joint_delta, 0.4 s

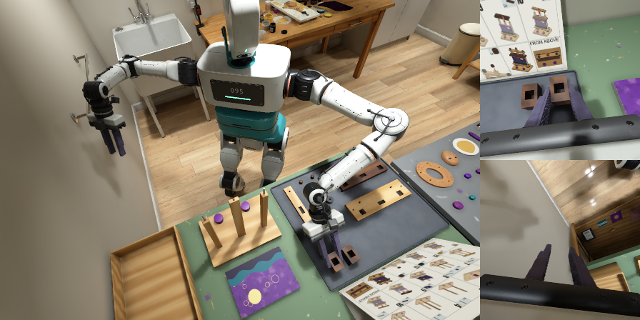R joints 119 98 -102 117 88 -88 19, 396 -470 201, 34 0 -94, 0 100 0, 40. L joints 98 60 -123 105 42 -67 -76, 554 439 55, 50 42 -76, 65 -76 0, 37. Torso joints 328. Base. Camera 794 247 906, -54 -23 -81, -28 96 -8

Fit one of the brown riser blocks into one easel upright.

R501499501499501498500500 L604463537508644429431491 T499 B500500500
